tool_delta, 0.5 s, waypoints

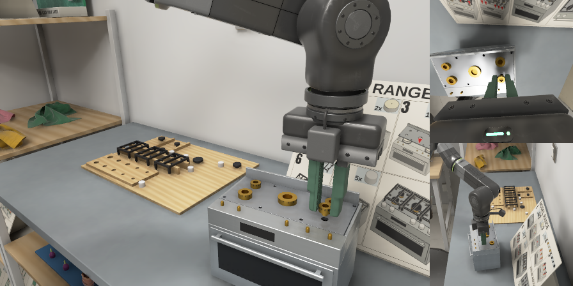R 136 239 386, 0 100 0, 83 0 -55, 16. Base. Camera 393, -1 36 93, 100 4 0

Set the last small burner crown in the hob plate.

R500501512500500500493 B500500500
